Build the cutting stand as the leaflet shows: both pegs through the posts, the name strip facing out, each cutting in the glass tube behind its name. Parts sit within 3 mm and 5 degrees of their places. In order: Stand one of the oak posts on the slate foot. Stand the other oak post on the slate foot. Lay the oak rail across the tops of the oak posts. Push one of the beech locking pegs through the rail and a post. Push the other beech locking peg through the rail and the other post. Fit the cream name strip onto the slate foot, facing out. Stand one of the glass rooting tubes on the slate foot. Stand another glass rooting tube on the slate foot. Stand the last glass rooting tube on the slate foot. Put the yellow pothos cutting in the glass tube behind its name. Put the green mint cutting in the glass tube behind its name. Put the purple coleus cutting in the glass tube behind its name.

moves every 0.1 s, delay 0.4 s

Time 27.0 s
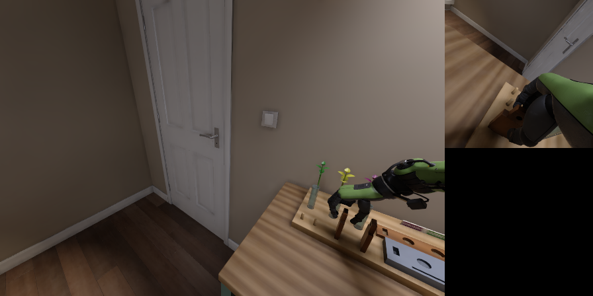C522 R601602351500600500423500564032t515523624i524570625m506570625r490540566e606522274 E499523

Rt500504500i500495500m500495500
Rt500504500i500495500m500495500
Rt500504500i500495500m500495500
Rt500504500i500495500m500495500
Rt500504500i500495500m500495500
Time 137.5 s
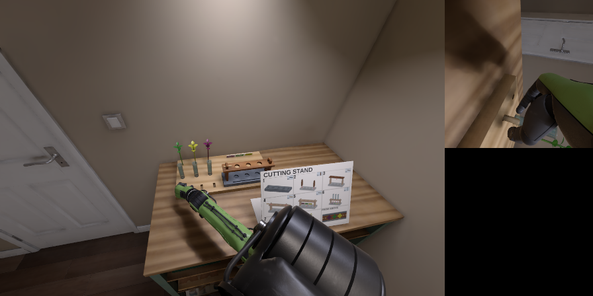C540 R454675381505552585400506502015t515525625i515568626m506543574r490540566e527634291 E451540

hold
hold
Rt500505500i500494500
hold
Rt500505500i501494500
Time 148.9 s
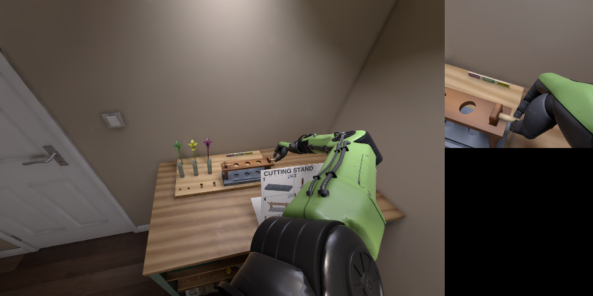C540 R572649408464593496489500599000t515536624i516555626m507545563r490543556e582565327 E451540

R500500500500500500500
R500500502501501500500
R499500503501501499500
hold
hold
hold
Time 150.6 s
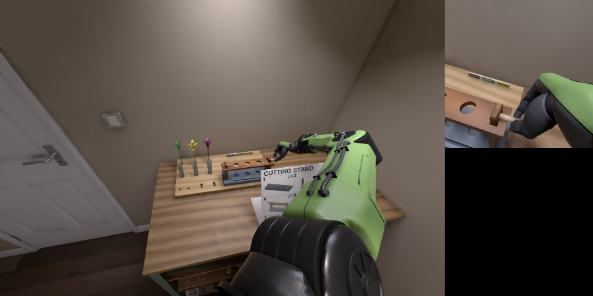C540 R572648408464593495489501599000t515536625i516555626m507545563r490543556e581564327 E451540

hold
hold
R500500500
hold
hold
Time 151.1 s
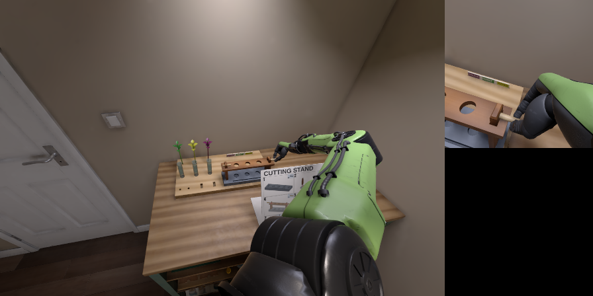C540 R572649408465593496490500599000t515536625i516555626m507545563r490543556e582565327 E451540

R500500500500500500500t501508498i501492498
Rt500503499i500497499
Rt500499500i500501500
Rt500498500i500502500
Rt501497500i500503500
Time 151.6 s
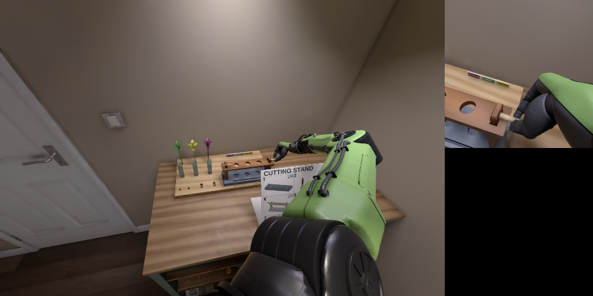C540 R572649408464593496489500599000t515536625i516555626m507545563r490543556e582565327 E451540

Rt500496500i499504500
Ri499505500m500500502r500498504
Rt500499500m500499507r500497506
Rm500499505r500498508
Rm500498505
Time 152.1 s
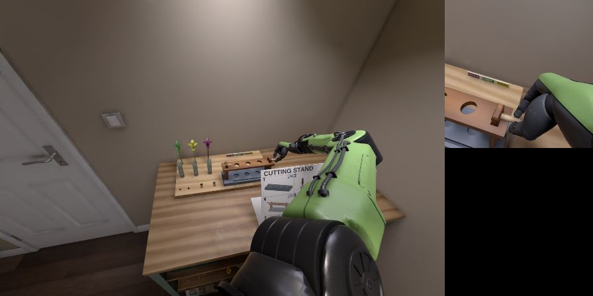C540 R572649408464593496489500599004t515532625i516559626m507545563r490543556e582565326 E451540

Rm500499504r500500504
R502499500
R505498501r500500502
R508497501500500499500m500500502
R509497501m499501502
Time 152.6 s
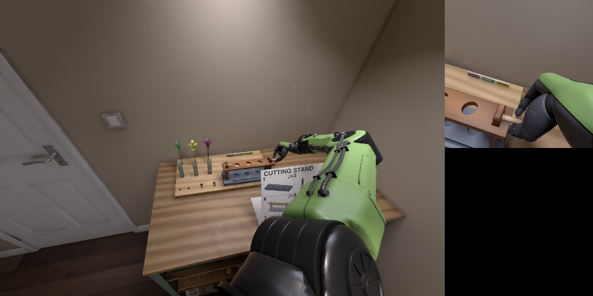C540 R572649408464593496489500599007t515531625i515563626m507542570r490540564e582565327 E451540

R509497501501501499500
R508497501501501499500
R507497501501501498500
R506498500
R504499500
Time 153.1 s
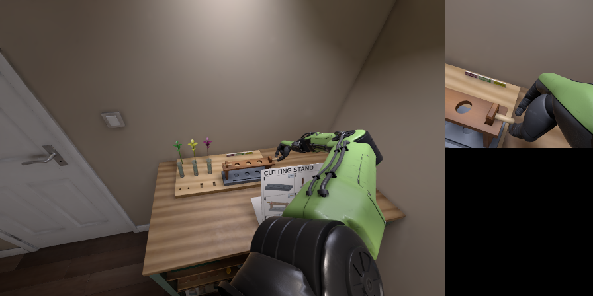C540 R576647408465594497490500599007t515531625i515563626m506543574r490540566e582565326 E451540

hold
hold
Rt500505500i501494500
Rt500506500i501493500
Rt500506500i501493500
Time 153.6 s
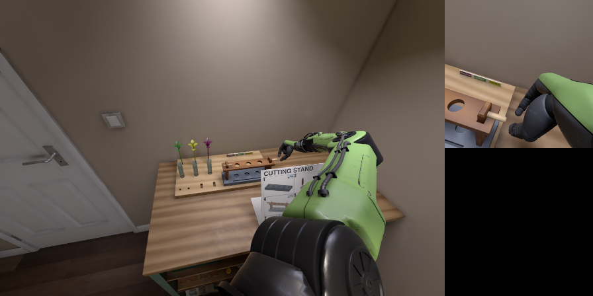C540 R579647409467594498491499600007t515531625i515563626m506543574r490540566e582565326 E451540

Rt500506499i501493499
Rt500505499i501494499
Rt500505500
hold
Rt500501500
Rt500503499i500495499m500500499r500500499
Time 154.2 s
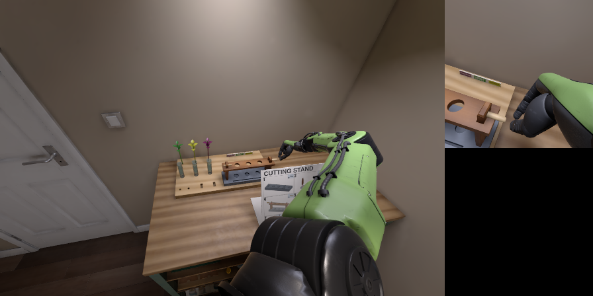C540 R579647409467594498491499600000t515538624i517554626m506543574r490540566e582565326 E451540

R499500500m501500498r500500498
R497499499499499501500m501500497r500500497
R495499499499499502500
R494499499499499502500t500504499
R493500499499499502500
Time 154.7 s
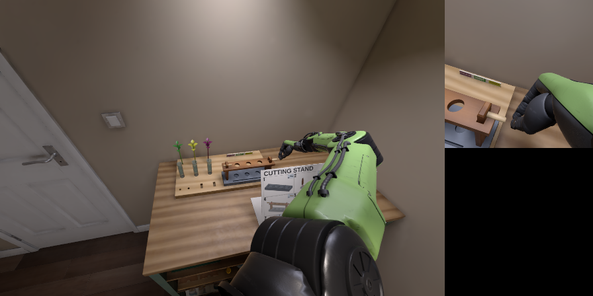C540 R579647409467594498491499600000t515540625i516552626m506543573r490540566e582565326 E451540

R493500499499499502500r500501499
R493500499
R493500499499500502500m500500499
R493500499499500502500
hold
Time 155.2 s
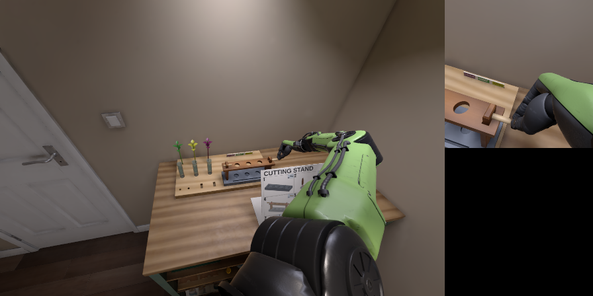C540 R576647408465593496489500599000t515540625i517552626m507543571r490540563e582565327 E451540

hold
hold
R499500500
R497500500
R496500499500499501500
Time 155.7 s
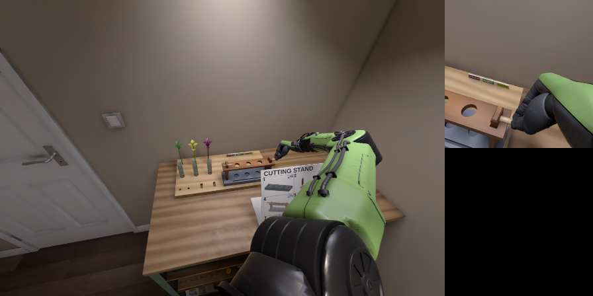C540 R573647408462592495489501599000t515540625i517552626m507543570r490541562e581565327 E451540

R497501499
hold
R499500500499500500500
hold
hold
R504499501500500499500
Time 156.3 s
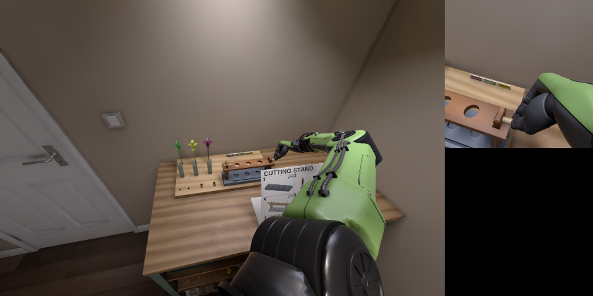C540 R572647408461592495488501599000t515540625i517552626m507543570r490541562e582565327 E451540

R508498501501500499500
R511498502501501498500
R511500501501501497500
R508502501502501497500
R505504500502501497500
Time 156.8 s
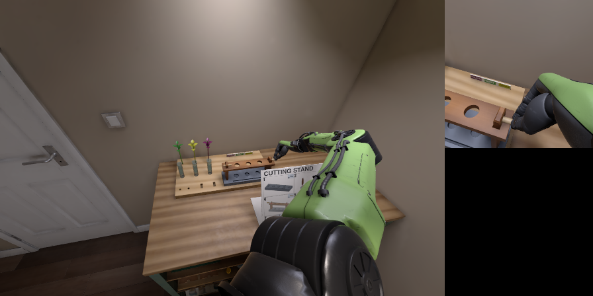C540 R573646408462593494489501599000t515540625i517552626m507543570r490541562e581565327 E451540

R501504500
R498504499
R495502499
R494501499499499501500
R494500499
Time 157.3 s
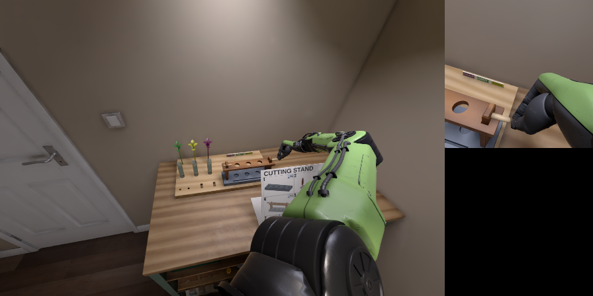C540 R577647409467594498490499600000t515540625i517552626m507543570r490541562e582565326 E451540

R494500499499500502500
R494499499
R494499499500500501500
hold
hold
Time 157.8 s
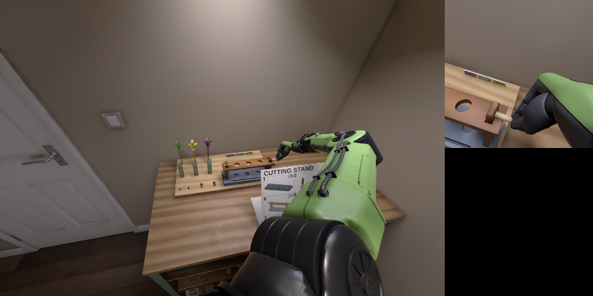C540 R575648408466594496490500599000t515540625i517552626m507543570r490541562e582565327 E451540

hold
hold
hold
R499499499500500501500
R498499499499499501500
R497500499
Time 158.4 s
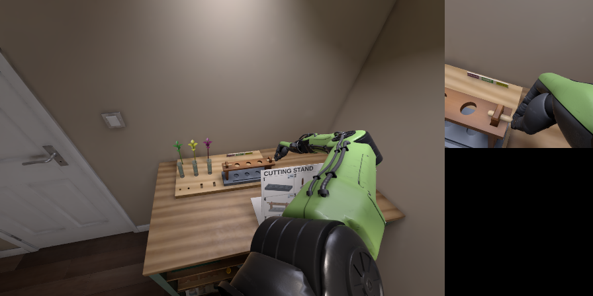C540 R573648408464593496490500599000t515540625i517552626m507543570r490541562e582565327 E451540

R497500500
R498499499500500501500
R499499499
hold
hold
